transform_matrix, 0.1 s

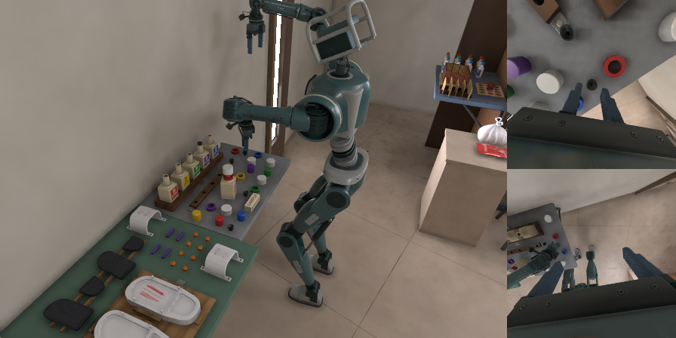R 505 -237 463, 0 0 -100, 0 -100 0, 110. L 439 19 52, 1 0 -100, 62 -78 1, 34. Base. Camera -225 1368 985, 34 -74 -58, -91 -42 1
right matrix: 1.000 0.000 0.000 0.505 0.000 -1.000 0.000 -0.237 0.000 0.000 -1.000 0.463; gripper: 0.110
left matrix: 0.781 0.625 0.009 0.439 0.625 -0.781 0.001 0.019 0.008 0.005 -1.000 0.052; gripper: 0.034
base: 0.000 0.000 0.000

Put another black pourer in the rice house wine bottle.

left matrix: 0.781 0.624 0.009 0.439 0.624 -0.781 -0.001 0.018 0.006 0.007 -1.000 0.049
